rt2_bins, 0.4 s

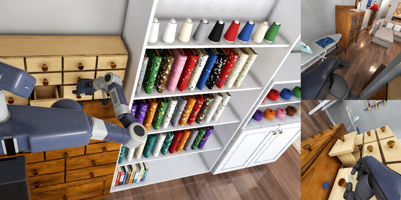R 469 -343 1208, 50 1 -87, 11 99 7, 12, tips 17 28 107, 17 65 108, 6 44 67, -10 42 59, -21 40 53. L 382 383 1473, 45 -52 -73, -68 -72 9, 96, tips 15 12 123, 21 -106 124, 4 -106 125, -13 -107 122, -28 -104 102. Camera -612 -112 2270, 63 -38 -68, -32 -92 21

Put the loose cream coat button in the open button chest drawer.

0 128 198 143 139 121 160 255 128 127 128 128 128 128 128 128 128 128 128 129 128 128 128 128 128 128 128 128 128 0 128 128 128 128 128 128 128 128 128 128 128 128 128 128 128
